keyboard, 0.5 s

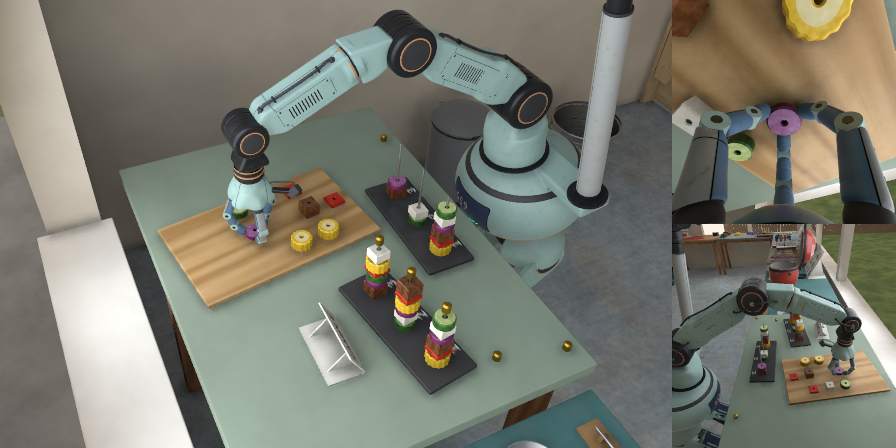R -152 1028 1070, 1 100 1, -57 1 -82, 35, tips 0 -26 146, 22 13 146, -22 12 145. Base. Camera 1054, 1 69 73, 100 -2 0

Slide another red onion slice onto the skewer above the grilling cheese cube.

> d7 r9 w1 x15 middle 0 0 1
